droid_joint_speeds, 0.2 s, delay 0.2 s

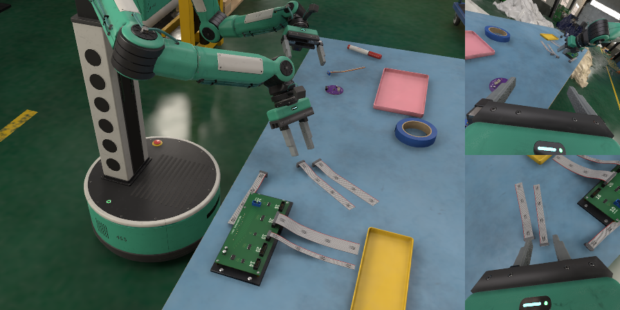R joints 77 48 -101 94 -139 71 97, 693 -359 59, 48 -34 -81, -57 -82 0, 43. L joints 12 10 -12 105 -115 64 -34, 597 52 102, 42 -85 -32, -82 -51 25, 110. Torso joints 661. Camera 886 -1382 841, -28 74 -62, 94 35 0

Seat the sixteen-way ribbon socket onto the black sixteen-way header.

[-0.08, -0.04, -0.01, -0.07, -0.06, -0.06, 0.03, 0.64, 0.00, 0.00, 0.00, 0.00, 0.00, 0.00, 0.00, 0.00, 0.000]
